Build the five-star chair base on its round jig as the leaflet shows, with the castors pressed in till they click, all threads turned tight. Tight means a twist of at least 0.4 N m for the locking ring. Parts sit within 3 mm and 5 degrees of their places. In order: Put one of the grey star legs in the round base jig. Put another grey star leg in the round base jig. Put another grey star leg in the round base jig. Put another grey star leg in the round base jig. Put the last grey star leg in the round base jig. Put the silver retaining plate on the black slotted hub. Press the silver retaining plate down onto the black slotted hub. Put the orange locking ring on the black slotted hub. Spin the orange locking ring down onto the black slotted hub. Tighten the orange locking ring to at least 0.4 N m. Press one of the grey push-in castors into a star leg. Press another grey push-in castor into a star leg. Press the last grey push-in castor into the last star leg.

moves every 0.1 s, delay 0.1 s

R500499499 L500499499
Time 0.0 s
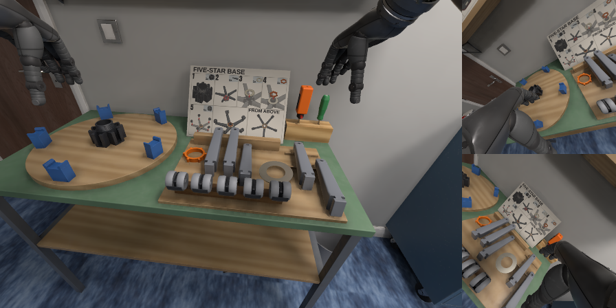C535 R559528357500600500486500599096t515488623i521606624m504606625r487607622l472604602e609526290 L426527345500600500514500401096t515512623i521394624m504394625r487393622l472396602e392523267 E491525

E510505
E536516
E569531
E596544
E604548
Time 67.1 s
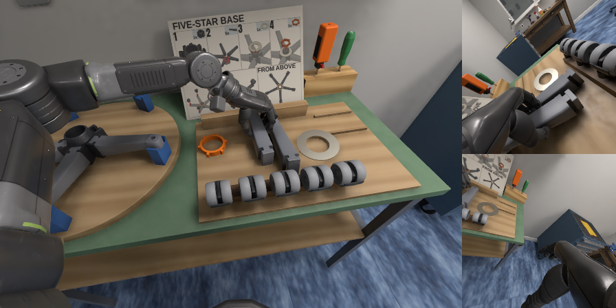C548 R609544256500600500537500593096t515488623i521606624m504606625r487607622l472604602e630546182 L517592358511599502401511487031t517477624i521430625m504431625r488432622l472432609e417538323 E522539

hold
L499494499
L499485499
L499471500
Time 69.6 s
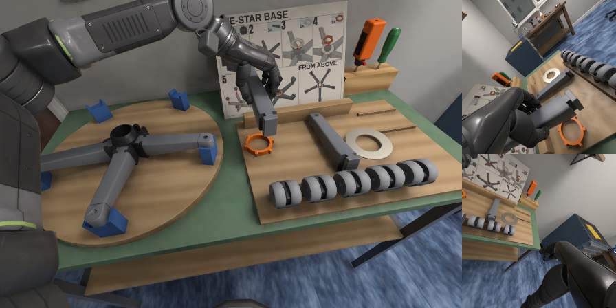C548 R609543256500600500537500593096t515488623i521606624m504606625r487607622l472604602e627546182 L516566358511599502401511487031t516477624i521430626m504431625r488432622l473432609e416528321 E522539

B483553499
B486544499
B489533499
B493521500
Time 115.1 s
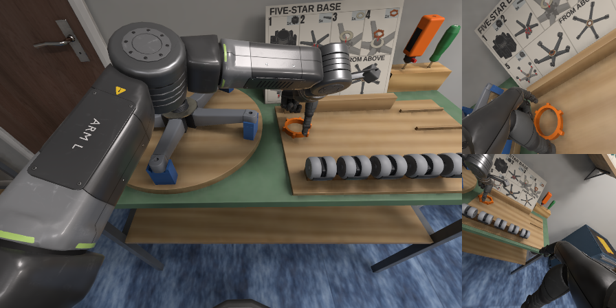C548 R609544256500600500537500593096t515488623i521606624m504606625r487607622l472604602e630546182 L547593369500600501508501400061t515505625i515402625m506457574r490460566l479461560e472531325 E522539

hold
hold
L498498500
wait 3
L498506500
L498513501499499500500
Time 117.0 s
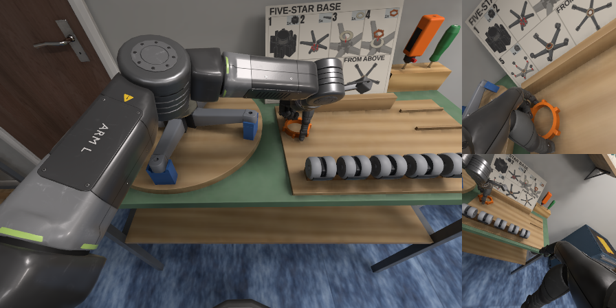C548 R609544256500600500537500593096t515488623i521606624m504606625r487607622l472604602e630546182 L547600370500600500509500400054t515501625i515407625m506457574r490460566l479461560e472535326 E522539

Lt500496500i500506493
Li500504498
Lt500489500i500508502m500500499r500500499l500500499
Lt501481500i501515503m500500497r500500497l501500497
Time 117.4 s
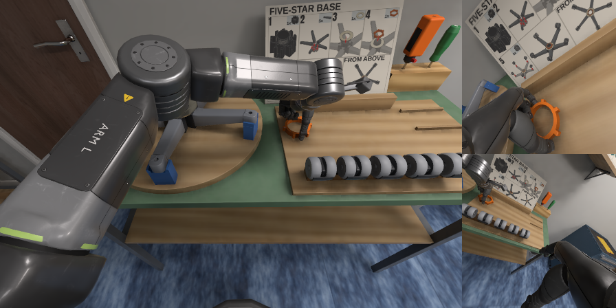C548 R609544256500600500537500593096t515488623i521606624m504606625r487607622l472604602e630546182 L547600369500600500509500400050t515499624i515412621m506457574r490460566l479461560e472535326 E522539

Lt501476500i502521501
Lt501478500i502522499m500500497r500500497l501500497
Lt501477499i502522495m500500497r500500497l501500497
Lm500500497
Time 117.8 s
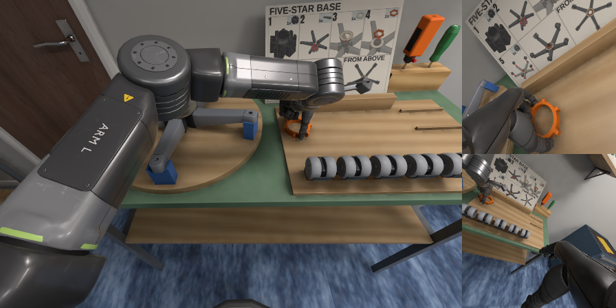C548 R609544256500600500537500593096t515488623i521606624m504606625r487607622l472604602e630546182 L547600369500600500509500400047t515497625i515412624m506456570r490460563l479461556e472535326 E522539

Lm500500497r500500497l500500498
Li502521497m500500497r500500497l500500498
hold
L499492500m500500497r500499498l500499498
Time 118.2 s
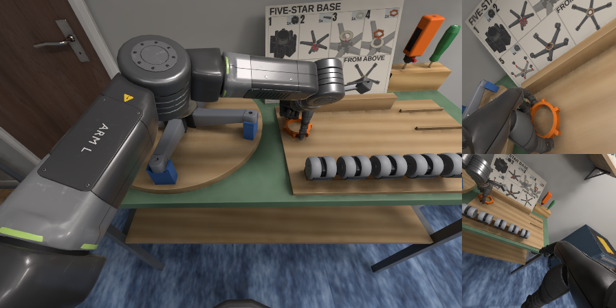C548 R609544256500600500537500593096t515488623i521606624m504606625r487607622l472604602e630546182 L547600369500600500509500400047t515497625i515413622m506456567r490460559l479461554e473535326 E522539

L499480500
L499463500e500482496
L498451499m500499498r499499499l500499499e498473493
L491446500
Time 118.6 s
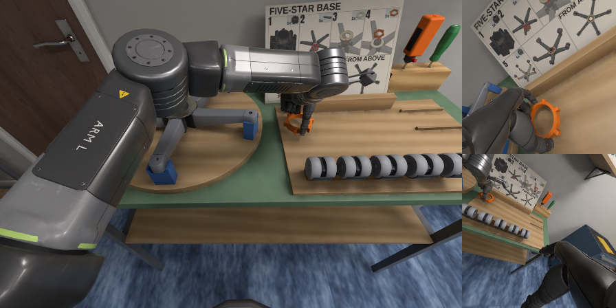C548 R609544256500600500537500593096t515488623i521606624m504606625r487607622l472604602e630546182 L547592369500600500509500400047t515497624i515413622m506456564r490459558l479460552e472529324 E522539

L479450502500498500500
L463463505500495500500r500499499l500499499
L450480507500494500500
L443493508500493500500e456491503
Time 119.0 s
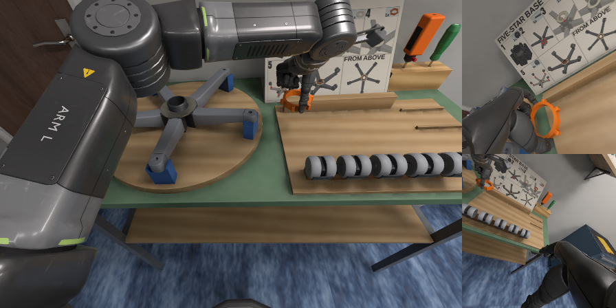C548 R609543256500600500537500593096t515488623i521606624m504606625r487607622l472604602e630546182 L537575371500600500512500401048t515497624i515413622m506455563r490458557l478459551e461521324 E522539

L441498509500492500500r500498499
L442498508500492500500
L441499508500492500500
L441499508500493500500
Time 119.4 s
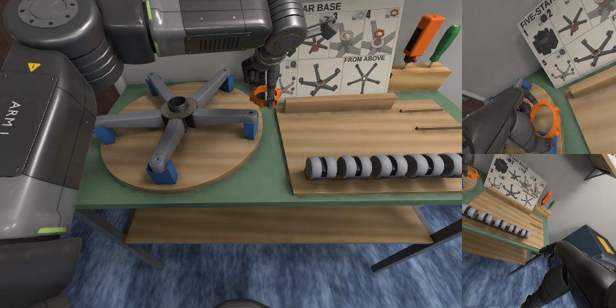C548 R609543256500600500537500593096t515488623i521606624m504606625r487607622l472604602e630546182 L519574374500600500521500402048t515497624i515413622m506455563r490457556l478458551e448520325 E522539

L441500508499493501500e457502494
L441500508499493501500e459500491
L441499509500492500500
L441498509500492500500
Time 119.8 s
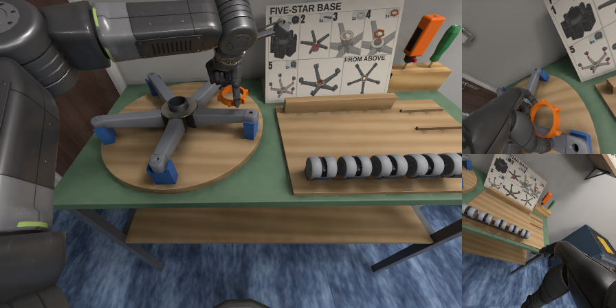C548 R609543256500600500537500593096t515488623i521606624m504606625r487607622l472604602e630546182 L496574377500600500530500405048t515497624i515413622m506455563r490457556l478458551e430521323 E522539

L440499508500492500500
L441499508500492500500e463507486
L442499508500493500500e466506485
L449499507500494500500
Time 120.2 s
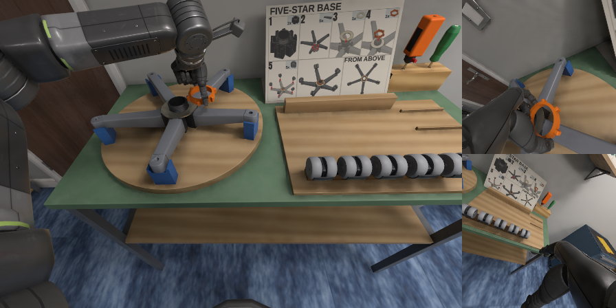C548 R609544256500600500537500593096t515488623i521606624m504606625r487607622l472604602e630546182 L471574382501600500541500409048t515497624i515413622m506455563r490457556l478458551e412525317 E522539

L460499505500495501500
L475499503500496501500
L488499501
hold
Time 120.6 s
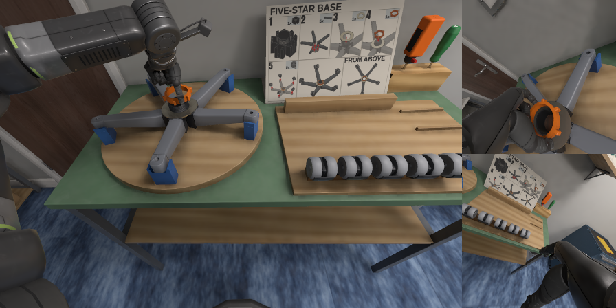C548 R609543256500600500537500593096t515488623i521606624m504606625r487607622l472604602e631546182 L458574384500600500547500412048t515497624i515413622m506455563r490457556l478458551e406527314 E522539

hold
hold
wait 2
L501499499
hold
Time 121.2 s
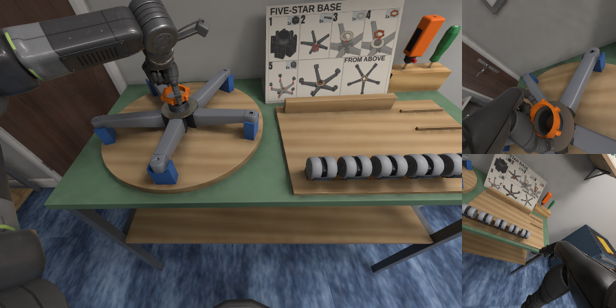C548 R609543256500600500537500593096t515488623i521606624m504606625r487607622l472604602e630546182 L457574384500600500547500412048t515497624i515413622m506455563r490457556l478458551e405527314 E522539

hold
hold
L498504500498500499500
L497508501496500498500
L497512501496500498500
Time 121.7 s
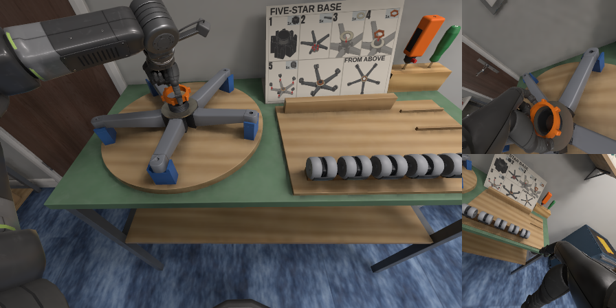C548 R609543256500600500537500593096t515488623i521606624m504606625r487607622l472604602e630546182 L458575384500600499547499412048t515497624i515413622m506455563r490457556l478458551e406527314 E522539

L498512501498500498500t500478499
L499512500499500499500
L499510499
L499506499
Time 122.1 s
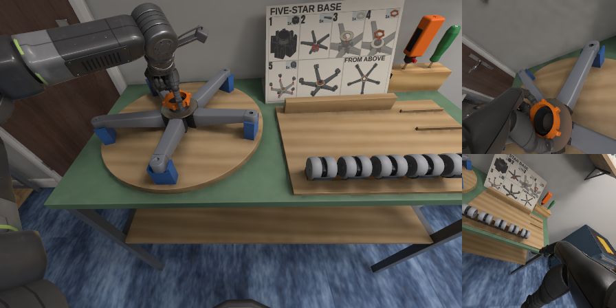C548 R609543256500600500537500593096t515488623i521606624m504606625r487607622l472604602e630546182 L457581384502600495547494412048t515497624i515413622m506455563r490457556l478458551e405530315 E522539

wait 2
Lt501483500i501516499
Lt500494500i500505500
Lt500501500i500500501
Li500499503
Lt500502501i500498504
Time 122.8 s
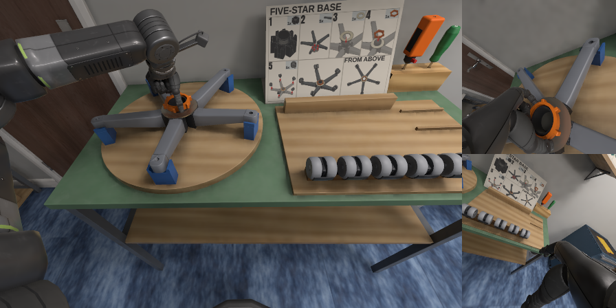C548 R609544256500600500537500593096t515488623i521606624m504606625r487607622l472604602e630546182 L457582384502600495547495412051t514499624i515411623m506455563r490457556l478458551e405530315 E522539

Li500498503
Lt500505500i500494501m500500502r500501501l500501501
Li500493500m500501506r500501502
Li500494500r500502506l501502505
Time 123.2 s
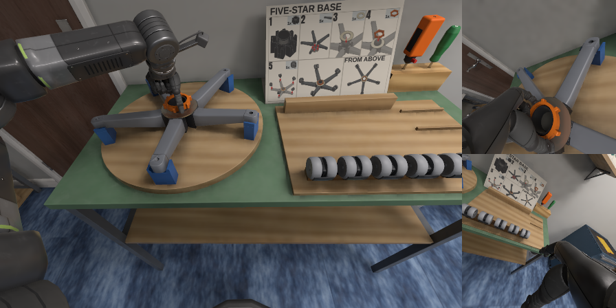C548 R609543256500600500537500593096t515488623i521606624m504606625r487607622l472604602e630546182 L457582384502600495547495412058t514503625i515405626m506456565r490457557l478459551e405530315 E522539

Lm500500506r500501504l501501504
Lt501501500m500500506r500502507l501502504
Lr500501505l500501505
Lm500500503
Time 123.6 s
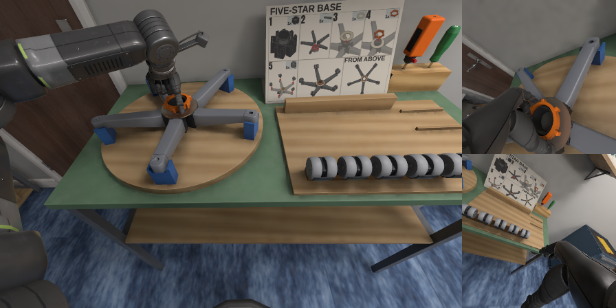C548 R609543256500600500537500593096t515488623i521606624m504606625r487607622l472604602e630546182 L457582384502600495547495412061t515505624i515402626m506456573r490460564l479461557e405530315 E522539

Lr500500502
L500497499m500500501
L500489499
L499480500502500501500e501490497
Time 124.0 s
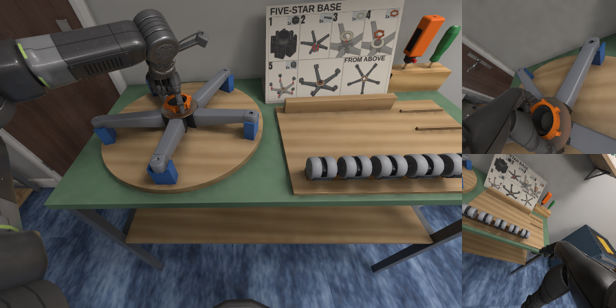C548 R609543256500600500537500593096t515488623i521606624m504606625r487607622l472604602e630546182 L457581384502600495547495412061t515505624i515402626m506456574r490460566l478461560e405530314 E522539

L497479504506500503500
L495484508511500506500
L494492511514500507500
L493496511515500508500
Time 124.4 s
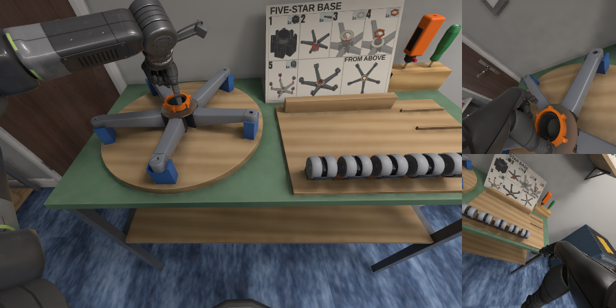C548 R609543256500600500537500593096t515488623i521606624m504606625r487607622l472604602e630546182 L455574387496600507547508412061t515505624i515402626m506456574r490460566l478461560e405527314 E522539

L493497511515500508500
L494497510514500507500
L495498508512500506500
L496499506508500504500
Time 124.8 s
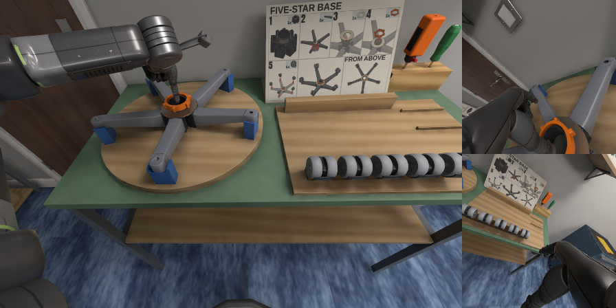C548 R609543256500600500537500593096t515488623i521606624m504606625r487607622l472604602e630546182 L453573392487596525545528415061t515505624i515402626m506456574r490460566l478461560e405528314 E522539

L497499503505500502500
hold
hold
L500499499
